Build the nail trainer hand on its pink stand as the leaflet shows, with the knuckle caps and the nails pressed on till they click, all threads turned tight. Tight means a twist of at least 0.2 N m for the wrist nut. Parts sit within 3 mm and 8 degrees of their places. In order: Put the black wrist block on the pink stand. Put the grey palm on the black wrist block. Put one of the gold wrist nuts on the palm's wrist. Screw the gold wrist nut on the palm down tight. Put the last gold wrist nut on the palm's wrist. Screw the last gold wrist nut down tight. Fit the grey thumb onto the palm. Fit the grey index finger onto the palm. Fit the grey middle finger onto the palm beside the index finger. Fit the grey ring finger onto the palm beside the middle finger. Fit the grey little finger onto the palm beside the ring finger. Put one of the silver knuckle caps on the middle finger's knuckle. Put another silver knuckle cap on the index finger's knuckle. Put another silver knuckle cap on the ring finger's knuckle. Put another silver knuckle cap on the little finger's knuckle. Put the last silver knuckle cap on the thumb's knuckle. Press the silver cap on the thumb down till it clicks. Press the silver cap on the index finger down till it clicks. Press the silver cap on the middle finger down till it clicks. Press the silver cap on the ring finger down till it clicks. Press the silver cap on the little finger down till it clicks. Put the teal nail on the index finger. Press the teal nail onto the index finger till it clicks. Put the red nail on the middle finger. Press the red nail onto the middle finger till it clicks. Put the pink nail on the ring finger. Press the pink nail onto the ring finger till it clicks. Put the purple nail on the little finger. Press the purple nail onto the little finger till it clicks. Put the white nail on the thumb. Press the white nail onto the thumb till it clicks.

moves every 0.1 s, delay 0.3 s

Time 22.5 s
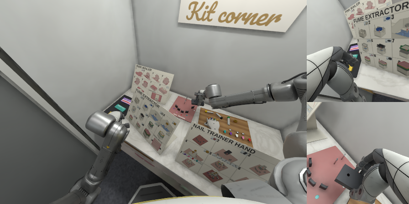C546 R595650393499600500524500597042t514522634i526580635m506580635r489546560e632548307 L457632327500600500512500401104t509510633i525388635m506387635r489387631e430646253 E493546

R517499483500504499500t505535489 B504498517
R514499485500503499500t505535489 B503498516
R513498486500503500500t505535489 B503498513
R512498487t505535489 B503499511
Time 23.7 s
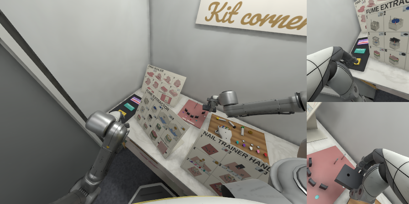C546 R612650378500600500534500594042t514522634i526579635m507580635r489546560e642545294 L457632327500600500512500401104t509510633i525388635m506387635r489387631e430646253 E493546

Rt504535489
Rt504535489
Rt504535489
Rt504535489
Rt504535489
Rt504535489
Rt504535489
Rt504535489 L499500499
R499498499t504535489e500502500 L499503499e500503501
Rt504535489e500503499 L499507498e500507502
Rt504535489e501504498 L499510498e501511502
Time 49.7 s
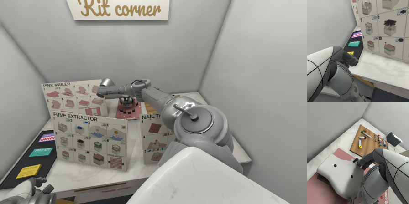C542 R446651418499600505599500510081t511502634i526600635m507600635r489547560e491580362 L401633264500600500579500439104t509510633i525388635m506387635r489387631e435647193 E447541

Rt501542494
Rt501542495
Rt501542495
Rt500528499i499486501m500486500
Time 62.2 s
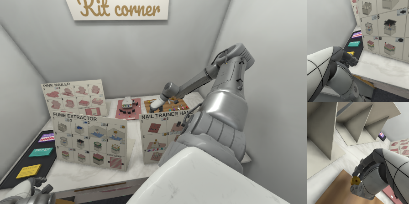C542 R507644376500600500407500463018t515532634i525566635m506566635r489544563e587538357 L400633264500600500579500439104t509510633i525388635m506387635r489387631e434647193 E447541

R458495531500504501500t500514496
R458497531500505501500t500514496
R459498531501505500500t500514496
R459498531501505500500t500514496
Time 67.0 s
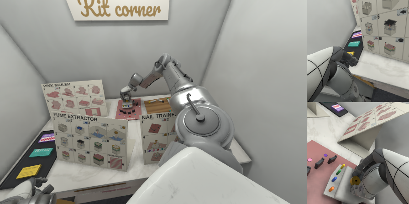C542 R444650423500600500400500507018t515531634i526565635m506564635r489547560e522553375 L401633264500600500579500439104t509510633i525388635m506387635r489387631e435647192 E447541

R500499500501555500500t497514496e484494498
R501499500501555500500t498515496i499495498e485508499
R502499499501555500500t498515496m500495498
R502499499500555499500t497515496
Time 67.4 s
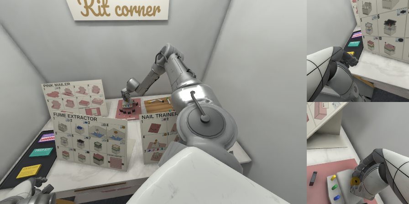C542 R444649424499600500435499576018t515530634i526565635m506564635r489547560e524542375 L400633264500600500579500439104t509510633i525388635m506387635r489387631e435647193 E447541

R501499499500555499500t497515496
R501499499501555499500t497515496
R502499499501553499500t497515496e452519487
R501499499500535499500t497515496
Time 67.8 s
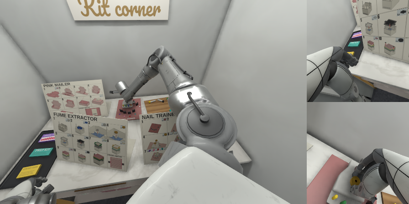C542 R445650424499600500508500600018t515531634i526565635m506564635r489547560e515546374 L401633264500600500579500439104t509510633i525388635m506387635r489387631e435647193 E447541

R501499499500514499500t497515496
Rt497515496
Rt497515496
Rt498512497i499495499m500496498
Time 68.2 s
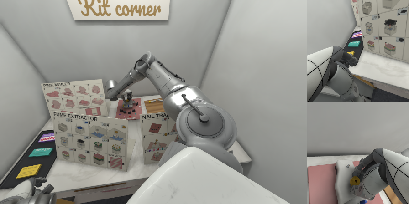C542 R446649423499600500564500577018t515530634i526565635m506564635r489547560e500551371 L401633264500600500579500439104t509510633i525388635m506387635r489387631e436647193 E447541

Rt499505499i499498499m500499499
Rt500499500i500501500m500501500
hold
Ri500501500m500501500
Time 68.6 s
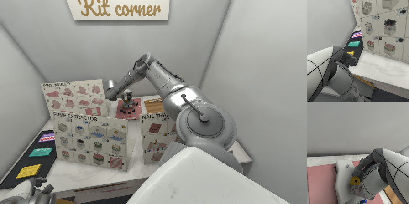C542 R446649423500600500564500577018t515530634i526565635m506564634r489547560e499551370 L401633264500600500579500439104t509510633i525388635m506387635r489387631e435647193 E447541

Rt500500499i500501500m500502500
Rt500499500i500503500m500503500
Rt499496499i500506500m500507500r500499503
Ri500506500m500508501r500499505
Rt500498500r500499506
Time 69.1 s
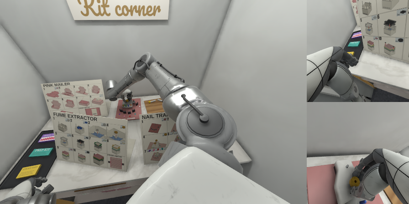C542 R446649423500600500564500577022t515527634i526567635m506565634r489547560e499551370 L401633264500600500579500439104t509510633i525388635m506387635r489387631e435647193 E447541

R500498499500498500500t500501500i499502500r500499506
R500498499501480500500t500503500r500499505
R500498498501459500500r500498504
R500498497500448500500e539485510
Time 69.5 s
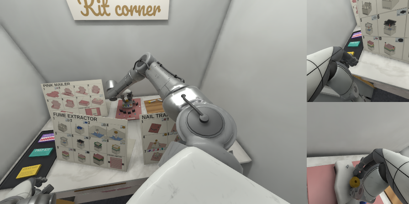C542 R446650423500600500564500577033t514524634i526573635m507573635r489546565e499551370 L401633264500600500579500439104t509510633i525388635m506387635r489387631e435647193 E447541

R500498496499445500500r500499502
R499498496500445500500
R500499497500445501500e539496505
R500499497499444501500
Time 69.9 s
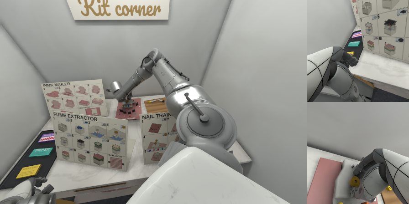C542 R446649424501600501521499598031t515526634i525574635m506574635r489544570e510547373 L401633264500600500579500439104t509510633i525388635m506387635r489387631e435647193 E447541

R501499497499444501500
R502498499499445501500
R502497500499445501500
R499496500500445502500e481515500
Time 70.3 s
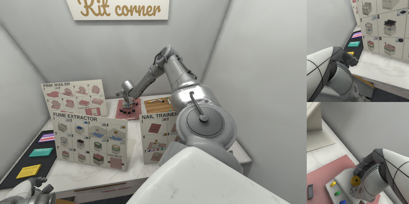C542 R445650423501600501445500584031t515526634i525574635m506574635r489544572e524544375 L400633264500600500579500439104t509510633i525388635m506387635r489387631e435647193 E447541

R499497499500447501500e483535500 Le500500500
R504500498499465499500
R504500498498486499500
hold
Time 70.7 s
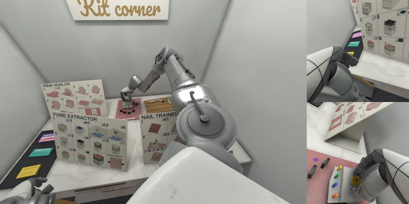C542 R444649423500600502402499519031t515526634i525574635m506574635r489544572e523546375 L400633264500600500579500439104t509510633i525388635m506387635r489387631e435647193 E447541

Rm500498500
Rt500503500i500496500m500495500
hold
Rt500503501m500498500
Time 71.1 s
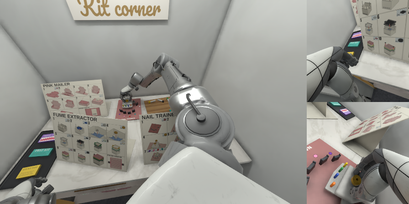C542 R445650423500600501401500488031t515526634i525574635m506574635r489544572e520553375 L401633264500600500579500439104t509510633i525388635m506387635r489387631e435647192 E447541

Rt500503500i500496500m500500499
Rt501503500i500496500
Rt501505500i500498500
Ri500501500
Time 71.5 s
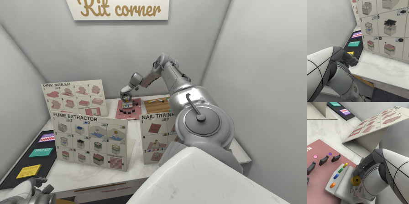C542 R445650423500600500401500488025t515529634i525570635m506571636r489544572e520553375 L400633264500600500579500439104t509510633i525388635m506387635r489387631e435647192 E447541

Rt501504500
Rt500502499i500497499m500499500
Rt500506498i499493498m500496499r500500497
Rt500508497i499492498m500495498
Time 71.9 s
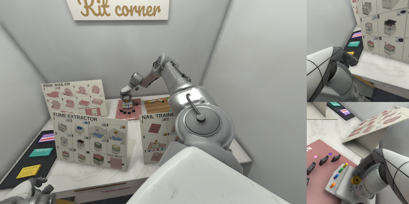C542 R445650423500600500401500488021t516533634i526570636m506572635r489544572e520553375 L401633264500600500579500439104t509510633i525388635m506387635r489387631e435647192 E447541

R501498498500502500500t500508498r500500497
R501499498500519500500t500508498r500500497e514496502
R500499498501540500500t500508498m500496499r500500497
R500498498501552501500t500510497m500496499r500500497
R500498498501555501500t501511497i499493499m500495499r500501497
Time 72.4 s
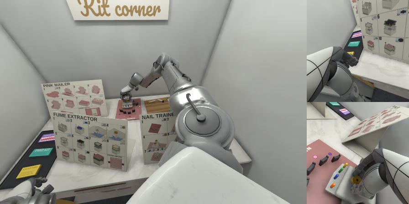C542 R445650423500600500400500492019t516534634i526568635m507570635r489544568e520553375 L401633264500600500579500439104t509510633i525388635m506387635r489387631e435647192 E447541

R499498499501556501500t501512496i498493498r500501497e489484498
R499498500501556501500t501512496i498492498m500494498r500501497e487498499
R501498499500555499500t501514496i499494498m500496499r500501497e484512500
R501498498500555499500t501515496m500497499 Le499500500
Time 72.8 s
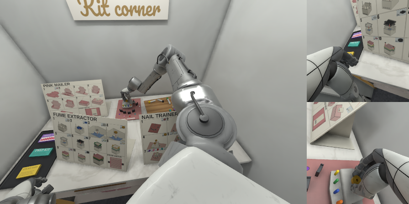C542 R445649423499600500421499561018t516534634i526567635m507570635r489544564e526544375 L400633264500600500579500439104t509510633i525388635m506387635r489387631e435647193 E447541

R501499498500555499500t501515496r500501498
R501498499501555499500t501514496r500501499e453511492
R501498499501555498500t501514496
R501498500500553498500t501514496e447517486
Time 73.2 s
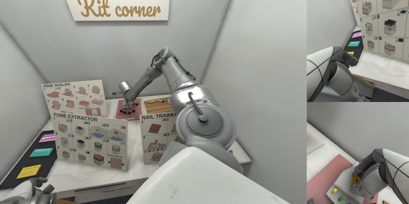C542 R445650423498600500488500599018t516534634i526567635m507569635r489545561e520546375 L400633264500600500579500439104t509510633i525388635m506387635r489387631e435647192 E447541

R501498499500536499500t501514496i498494498
R501498498t501514496
Rt501512497i498495499m500497499
Rt501510497m500498499
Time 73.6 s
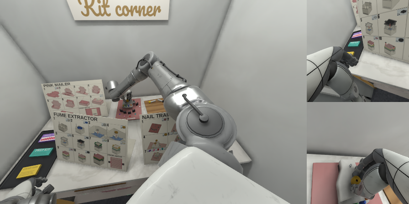C542 R445649423499600500559501581018t516533634i526566635m507569635r489546560e503550371 L401633264500600500579500439104t509510633i525388635m506387635r489387631e435647193 E447541

R502498499500501499500t501509498i499496499
Rt500504499i500498499m500499500
Rt500500499i500500499m500501500
Rt500499500i500501500
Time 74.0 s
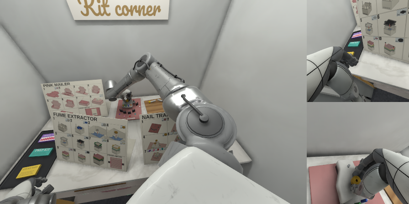C542 R445649423499600501564500577018t516533634i526567636m507569635r489546560e499552370 L401633264500600500579500439104t509510633i525388635m506387635r489387631e435647193 E447541

Ri500501500m500501500
R501499498i500501500m500501500
Rt500499500i500503500m500503500
Rt500497500i500504500m500504500
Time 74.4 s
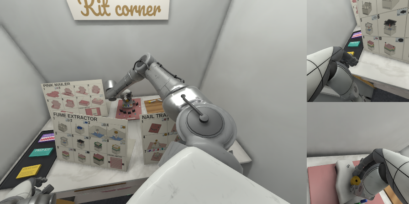C542 R445649423500600500564500577022t515531634i526568635m507570635r489546560e499552370 L401633264500600500579500439104t509510633i525388635m506387635r489387631e435647193 E447541

Rm500502500
Ri500502500r500499501
R500498498500497500500i500502500m500501500r500498505
R500498499500480500500r500497507
R501499499501459500500i499501500r500498508
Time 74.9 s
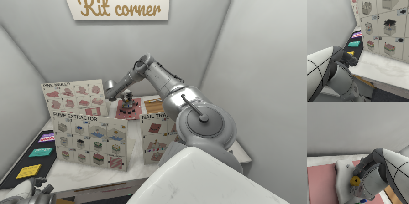C542 R445649423500600500564500577028t515528634i526572635m507573635r489546560e499552370 L401633264500600500579500439104t509510633i525388635m506387635r489387631e435647193 E447541

R502499498501448500500r500499506e541487511
R502499497500445500500r500500504
R501498498499445501500e542492507
R501499498499445501500
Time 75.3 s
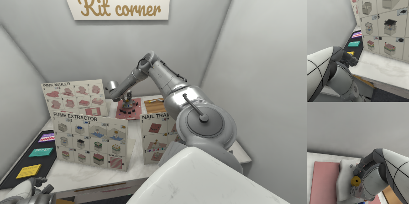C542 R445649423501600501540499592030t515528634i526574635m507574635r489543567e506549372 L401633264500600500579500439104t509510633i525388635m506387635r489387631e435647193 E447541

R502499498499445501500
R502499498500445501500
R502498499500444501500
R502498499500444501500e486498499
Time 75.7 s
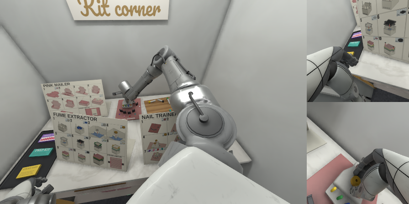C542 R445650423501600501463500593030t515527634i525574635m507574635r489543571e522545375 L400633264500600500579500439104t509510633i525388635m506387635r489387631e435647193 E447541

R499496499499445501500e479512499
R500497499499447500500e479531500
R504500498499465499500
R504499499499486500500
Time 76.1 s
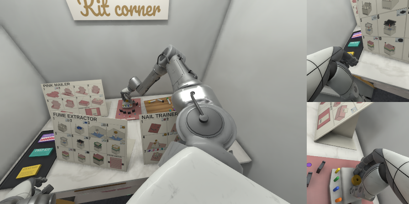C542 R445650423500600502407500538030t515527634i525574635m507574635r489543571e525544375 L400633264500600500579500439104t509510633i525388635m506387635r489387631e434647193 E447541

hold
Rt500502500i500499500
Rt501505500i500495500m500496500
hold
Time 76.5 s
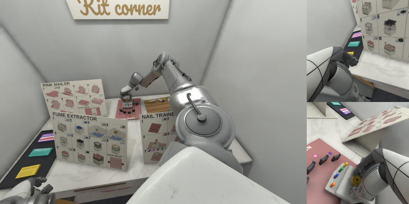C542 R446649422500600501401500487030t515527634i525574635m507574635r489543571e521551375 L401632264500600500579500439104t509510633i525388635m506387635r489387631e435647193 E447541

Rt501505500i500495500
Rt501504500i500499500m500501500
R501499498t501504500m500502500
Rt500502499i500497499m500499499
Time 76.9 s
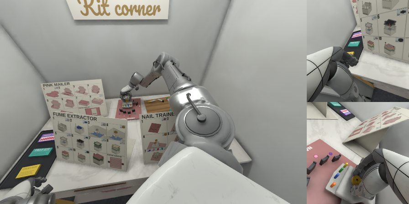C542 R445649423500600501401500487024t515531634i525571636m507572635r489543571e520552375 L400632264500600500579500439104t509510633i525388635m506387635r489387631e435647193 E447541

Rt500506498i499494498m500495499r500500498
Rt501511496i499491497m500492498r500500497
Rt501512496i499492498r500500497
R501498498500502500500t501512496r500500497
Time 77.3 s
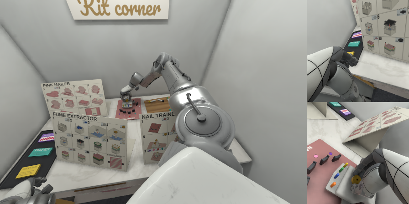C542 R445649423500600501401500487021t516534634i526570636m507573635r489543571e520552375 L400632264500600500579500439104t509510633i525388635m506387635r489387631e434647193 E447541

R501498499500520500500t501512496r500500497e515496502
R500498499500541500500t500512497r500500497
R500497498500552501500t500512497r500501497
R499498498500555501500t500511497r500501497
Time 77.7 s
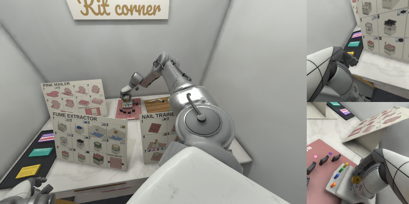C542 R446649423500600501400500491018t516535633i526568635m507571635r489543567e521551375 L401632264500600500579500439104t509510633i525388635m506387635r489387631e435647193 E447541

R499498499501555501500t500511497r500501497e490484498
R499498500501555500500t500512496r500501497e488499499
R500498499500555499500t501513496m500496498
R501498499500555499500t501514496m500497499r500501499
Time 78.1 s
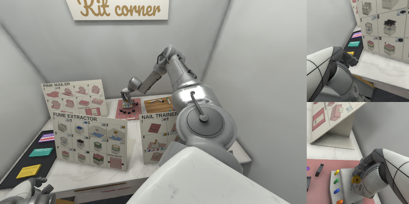C542 R445650423499600500421499561018t516534634i526568635m507570635r489544563e526544375 L400633264500600500579500439104t509510633i525388635m506387635r489387631e434647193 E447541

R500498499501555499500t501513496r500502499
R501498499501555499500t501513496e450509491
R501498500501555498500t501513496 Le500499500
R501498500500553498500t501513496
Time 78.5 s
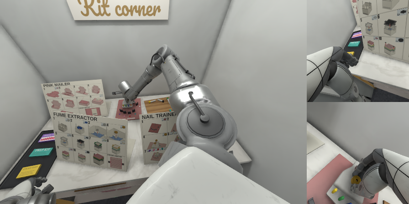C542 R445650423498600500488500599018t516534634i526567635m507569634r489545561e519544375 L401633264500600500579500439104t509510633i525388635m506387635r489387631e435647193 E447541

R501498499500536499500t501514496
Rt501514496
Rt501514496
Rt501514496
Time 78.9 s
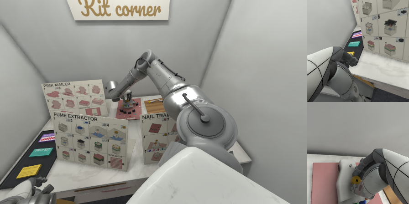C542 R445650423499600500559501580018t516534634i526567635m507569635r489547560e501549371 L401633264500600500579500439104t509510633i525388635m506387635r489387631e436647193 E447541

R502498498500500499500t501511497i499496499m500498499
Rt500504499i500498500m500499500
Rt500499500i500500499m500501500
Ri500500499
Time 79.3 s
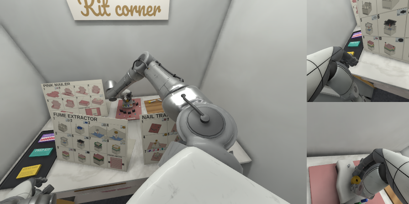C542 R445650423499600501564500577018t516534634i526567635m507569635r489547560e498550370 L401633264500600500579500439104t509510633i525388635m506387635r489387631e435647193 E447541

Rt500499500i499501500m500501500
Rm500502500
R500499499t500498500i500502500m500503500
Rt500497500i500504500m500503500
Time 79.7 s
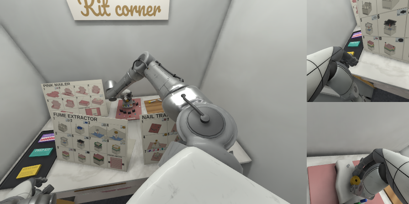C542 R445650423500600500564500577022t515531634i527569635m507570635r489547560e497550370 L401633264500600500579500439104t509510633i525388635m506387635r489387631e435647193 E447541

Rm500501500
Rr500499502
R500498498501498500500m500501500r500498505
R500498499501480500500i500501500r500499506
